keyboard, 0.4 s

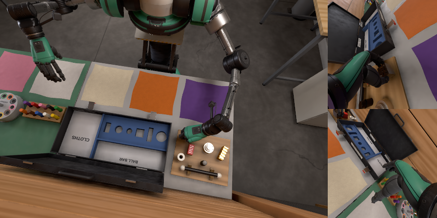R -443 628 425, 0 100 0, 27 0 -96, 96, tips 15 -12 123, 21 106 124, 4 106 125, -13 107 122, -28 104 102. L 140 833 164, 1 99 -13, 100 -1 4, 34, tips 15 -21 124, 23 -70 125, 6 -70 125, -10 -42 57, -22 -41 51. Base. Camera 1687, 1 94 35, 100 -1 0

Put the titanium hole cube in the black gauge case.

L> a17 r45 w2 x15
